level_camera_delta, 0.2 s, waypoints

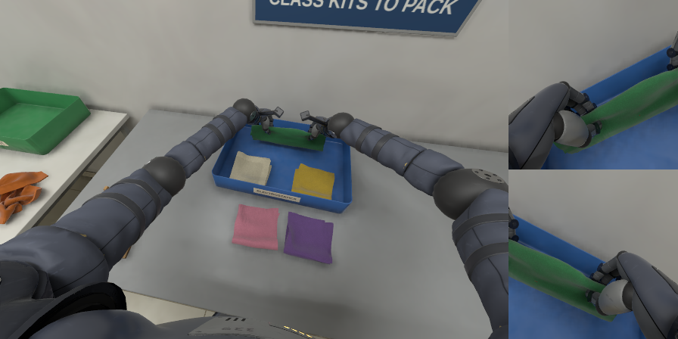R 218 558 590, -21 97 15, 24 -10 96, 0, tips 15 46 122, 21 58 125, 4 56 124, -13 52 120, -27 55 109. L 59 559 629, 26 97 3, -25 10 -96, 0, tips 16 -43 122, 21 -60 125, 4 -56 124, -13 -57 120, -28 -56 109. Base. Head 10 52. Camera 640, 0 79 61, 100 0 0

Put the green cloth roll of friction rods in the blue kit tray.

R500523499499500500500t502517492i499487495m500496498r500499499l500500500 L500522501499500500500t502482492i499512496m500504499r500499500l500500500 B500500500 E500500
